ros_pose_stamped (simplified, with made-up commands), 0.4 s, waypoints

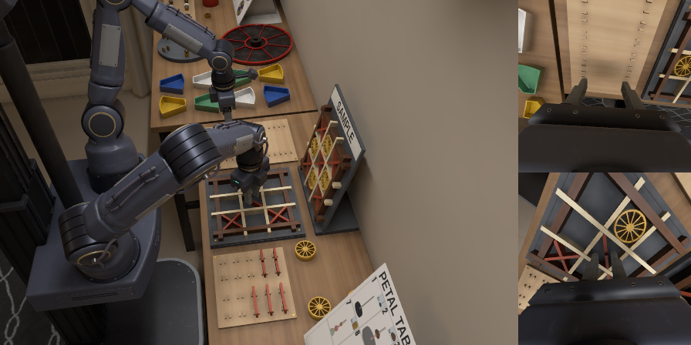R 441 3 47, 0 0 -100, 72 70 0, 22. L 401 274 112, 0 0 -100, 4 -100 0, 64. Base. Camera 372 -904 1073, 7 69 -72, 99 -13 -3
right_pose: {position: {x: 0.4409, y: 0.0030, z: 0.0473}, orientation: {x: -0.388, y: -0.922, z: 0.002, w: 0.000}}
right_gripper: {position: 0.0224}
left_pose: {position: {x: 0.4013, y: 0.2744, z: 0.1115}, orientation: {x: -1.000, y: -0.022, z: 0.001, w: 0.001}}
left_gripper: {position: 0.0638}
base: {forward: 0.0000, left: 0.0000, turn_left: 0.000}

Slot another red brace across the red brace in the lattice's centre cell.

right_pose: {position: {x: 0.4329, y: -0.0759, z: 0.0654}, orientation: {x: -0.479, y: -0.878, z: 0.001, w: 0.000}}
left_pose: {position: {x: 0.4013, y: 0.2741, z: 0.1116}, orientation: {x: -1.000, y: -0.022, z: 0.001, w: 0.002}}
